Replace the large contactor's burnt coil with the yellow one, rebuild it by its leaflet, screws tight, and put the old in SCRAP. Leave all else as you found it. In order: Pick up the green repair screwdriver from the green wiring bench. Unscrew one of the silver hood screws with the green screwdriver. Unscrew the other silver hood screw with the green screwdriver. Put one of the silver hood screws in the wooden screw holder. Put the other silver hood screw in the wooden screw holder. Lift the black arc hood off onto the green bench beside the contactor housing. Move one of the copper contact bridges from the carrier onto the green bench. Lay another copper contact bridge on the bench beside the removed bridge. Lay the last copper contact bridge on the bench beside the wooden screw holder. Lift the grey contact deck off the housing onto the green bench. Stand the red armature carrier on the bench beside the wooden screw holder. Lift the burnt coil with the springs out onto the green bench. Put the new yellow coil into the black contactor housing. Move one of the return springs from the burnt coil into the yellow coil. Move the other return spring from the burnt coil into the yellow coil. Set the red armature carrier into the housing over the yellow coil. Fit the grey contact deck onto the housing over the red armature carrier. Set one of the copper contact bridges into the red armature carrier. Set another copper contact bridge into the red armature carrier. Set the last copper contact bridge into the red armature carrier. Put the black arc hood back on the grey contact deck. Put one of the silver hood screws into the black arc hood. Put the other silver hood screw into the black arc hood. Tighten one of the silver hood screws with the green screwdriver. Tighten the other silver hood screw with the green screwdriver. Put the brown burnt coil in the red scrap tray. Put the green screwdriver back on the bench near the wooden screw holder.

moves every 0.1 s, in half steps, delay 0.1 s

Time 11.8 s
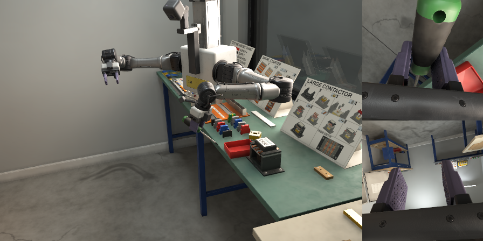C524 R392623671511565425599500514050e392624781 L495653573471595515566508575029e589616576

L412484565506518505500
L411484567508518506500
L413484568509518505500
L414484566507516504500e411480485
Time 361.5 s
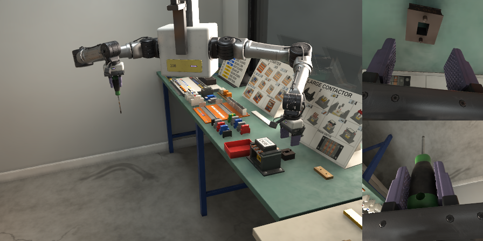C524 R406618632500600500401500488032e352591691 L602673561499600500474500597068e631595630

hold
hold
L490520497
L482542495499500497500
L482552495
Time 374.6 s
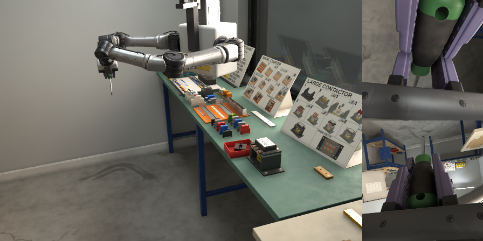C524 R395602654512568428599500516032e389584768 L396608650490580559599500517030e479590612

hold
hold
hold
R500502500 L500502500
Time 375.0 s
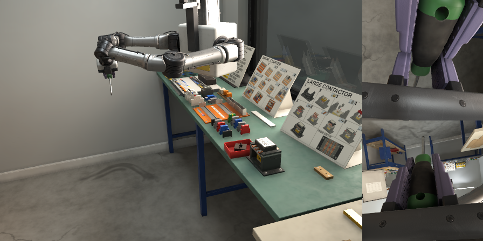C524 R395602653512568428599500517032e389584767 L396608650490580559598500517030e479590612

R500508500e500510500 L500510500e500510500
R500522500e500524500 L500522500e500524500
R500536500e500536500 L500538500e500536500
R500548500e500544500 L500548500e500544500
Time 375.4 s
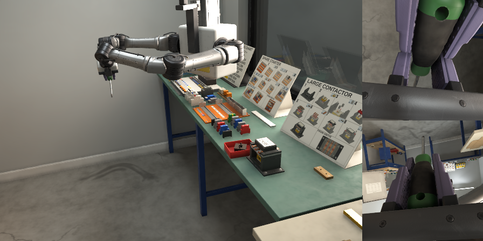C524 R395607653512568428599500517032e389589767 L396613650490580559598500518030e479594612

R500550500e499544502 L500550500e501548498
R500538500e499536502 L500540500e501540498
R500530500e500532500 L500530500e499530497
R500534500e500536500 L500534500e498536499
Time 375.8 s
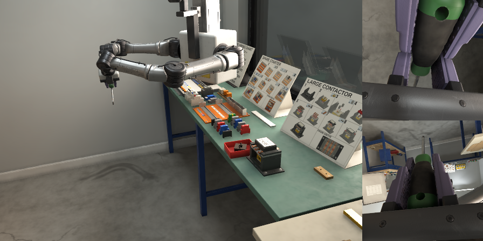C524 R395616653512568428599500517032e389597768 L396622650490580559598500518030e479603611

R500542500e500542500 L500542500e500542500
R500538500e500540500 L500538500e499540502
R500536500e500538500 L500536500e500536500
R500534500e500536500 L500534500e498534499
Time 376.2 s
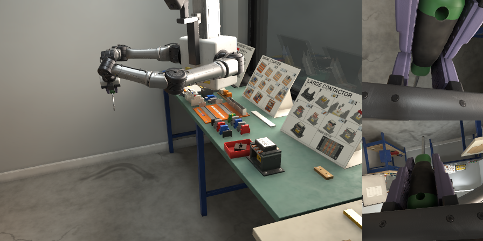C524 R395626653512568428599500517032e389606768 L396631650490580559598500518030e479612612

R500536500e500538500 L500536500e500536500
R500534500e500534500 L500534500e497536501
R500532500e500534500 L500532500e498532499
R500524500e500532500 L500524500e498530499
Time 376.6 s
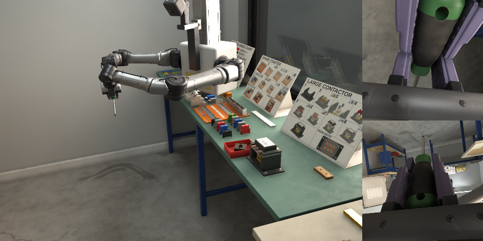C524 R395633653512568428599500517032e389613768 L396639650490580559598500518030e479619611

R500512500 L500512500
hold
hold
hold
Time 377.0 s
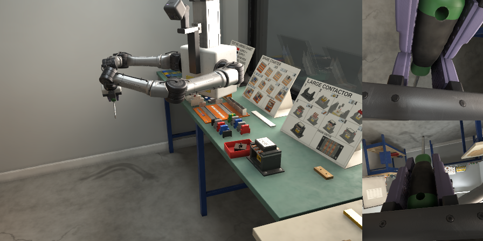C524 R395634653512568428599500517032e389616767 L396639650490580559598500518030e479621612

hold
R500500500500500500519
R500500500
hold
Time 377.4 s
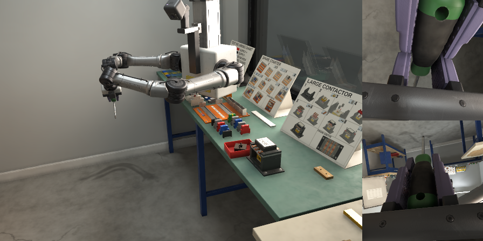C524 R395634653512568428599500517032e389616767 L396639650490580559598500518030e479621612

hold
hold
hold
R499500502
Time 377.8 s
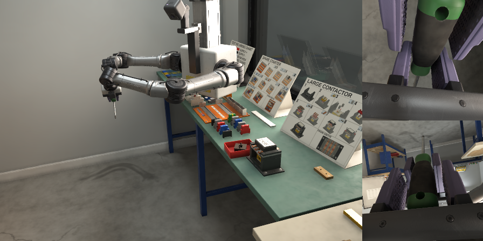C524 R395634653512568428599500517051e389616767 L396639650490580559598500518030e479621612

R497488514
R494474529
R491460543
R490454549
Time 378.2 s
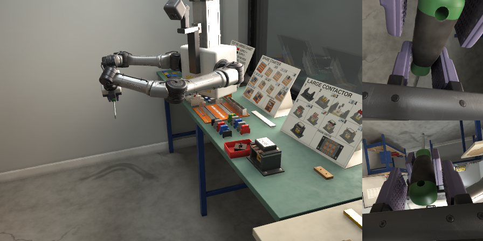C524 R394629659512568428599500517051e390614772 L396639650490580559598500518030e479621612

R491460543
R495470531 L501500498
R498484517 L516496486498498499500
L537492472496494500500
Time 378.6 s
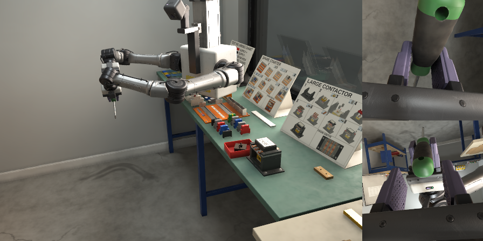C524 R393622666512568428599500517051e391613778 L397639649489580559598500518030e480622610

L560496454496488500500
L578502441494484499500e576510418
L586506434492484498500e587508419
L589506433492484498500e592508426
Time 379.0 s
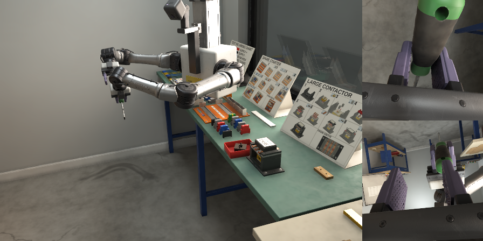C524 R393622666512568428599500517051e391613778 L412639637483583553596501529030e496624593

L591510432493484496500e595510434
L591512432493482496500e598506441
L591514432493482496500e599502448
L591512432493484496500
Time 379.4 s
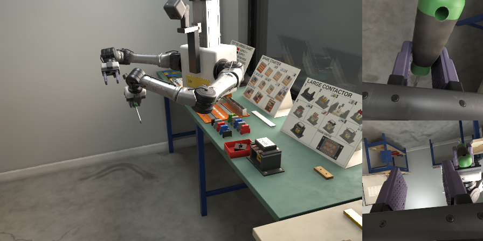C524 R393622666512568428599500517051e391613778 L431641622478586546591502541030e517625580

L591512432493484496500
R498498499 L590512431493482496500
L590514431491482495500
L591514432491484495500e601496483
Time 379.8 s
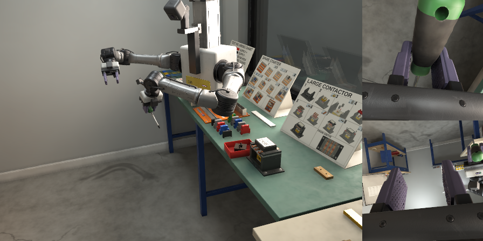C524 R393622666512568428599500517051e391613778 L450644607475589537585502552030e538626573

L591514432493484496500e605496489
L590514431494482495500e604498495
L590516431494482495500e598498501
L591518432494484495500e600498507
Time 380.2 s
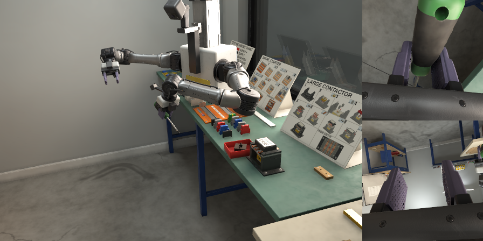C524 R393622666512568428599500517051e391613778 L472648590473592528577503564030e561626571

L591516432492484494500e596492511
L587514437492484494500
L555508459495490497500
L519502485498496499500
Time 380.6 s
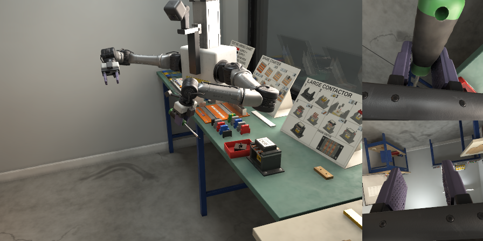C524 R393622666512568428599500517051e391613778 L487650579473594522571504571030e578625573

hold
L497500501
L505500496
L536506474498494499500
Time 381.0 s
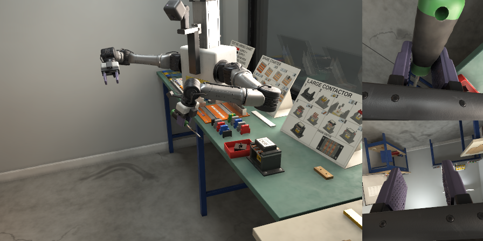C524 R393622666512568428599500517051e391613778 L487651578473594522570504571030e579625573

L569514450496486495500
L589518436494482495500
L593518433494482495500
L593518433494482495500
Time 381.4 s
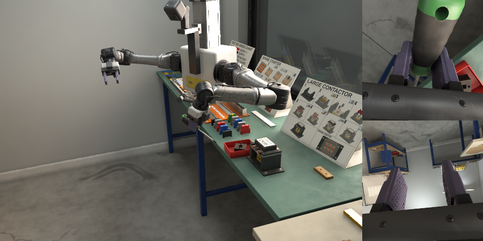C524 R393622666512568428599500517051e391613778 L504654566474595515562504578030e594624578

L590518434495482493500
L590518434495484493500
L590520434495484493500
L591520432495482493500
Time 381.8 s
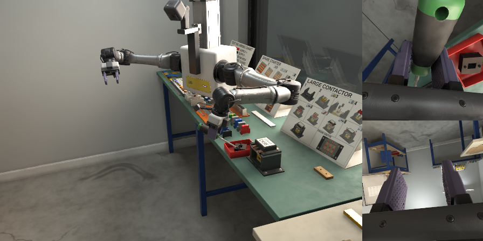C524 R393622666512568428599500517051e391613778 L525659550477597508550505586030e606622585

L592520435495482493500
L592520435495482493500
L590522434495482493500
L590522434495484493500
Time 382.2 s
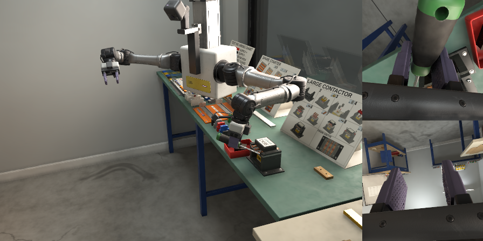C524 R393622666512568428599500517051e391613778 L542663537481598502540506591030e613620589

L590524434496484491500
L589524436496482491500
L589526436496482491500
L592528435496482491500
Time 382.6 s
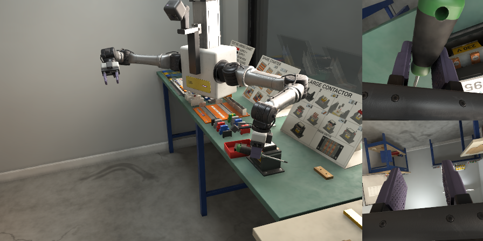C524 R393622666512568428599500517051e391613778 L562668522487599497529506596030e615620591

L589528436497484492500
L588530435497484492500
L587532437497484492500
L586538439496484491500
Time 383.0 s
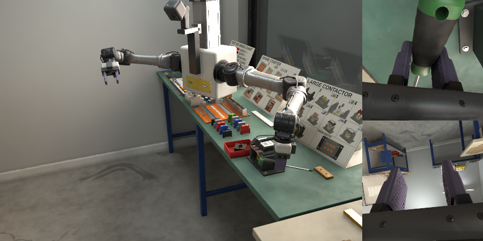C524 R393622666512568428599500517051e391613778 L581675508493600495517506598030e611622588

L583542439496484491500e455520470
L570548448497486492500e448520466
L553550458498488495500
L530544473
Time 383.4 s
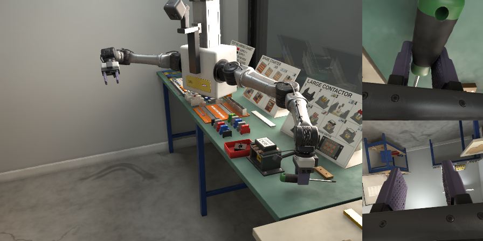C524 R393622666512568428599500517051e391613778 L598686496499600493506507600030e600627581

L510538489
L501522498
L498508499
hold
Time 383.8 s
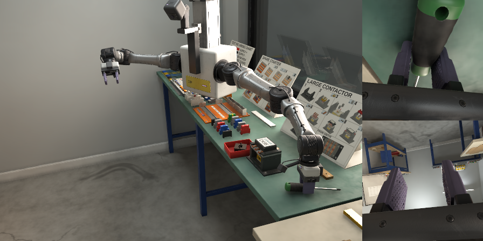C524 R393622666512568428599500517051e391613778 L599690496499600492506508600030e596630580

hold
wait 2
L500500500
L500502500500498500518
hold
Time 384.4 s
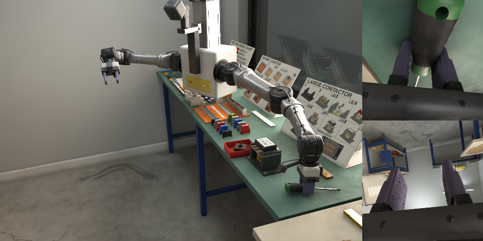C524 R393622666512568428599500517051e391613778 L598690496499600492506508600030e596630580

hold
hold
hold
hold
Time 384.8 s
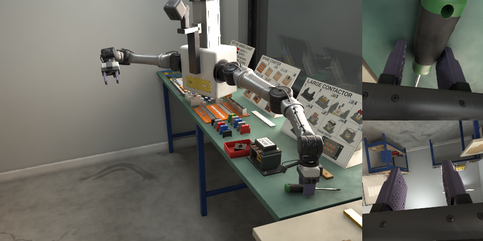C524 R393622666512568428599500517051e391613778 L598690496499600492506508600048e596630580

L500496500
L500478500
L500454500500500500540
L501432498500500500540
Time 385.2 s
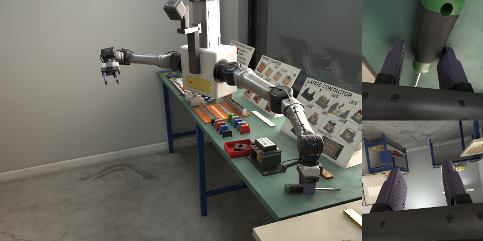C524 R393622666512568428599500517051e391613778 L598687496499600492506508600048e597628580

L501420498500500500540
L500412500500500500540
L499412502500502500540
L500428500500500500533
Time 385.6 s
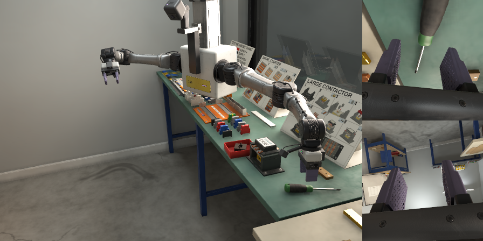C524 R393622666512568428599500517051e391613778 L598669496499600492506508600065e599623581

L500450500
L498476499
hold
hold
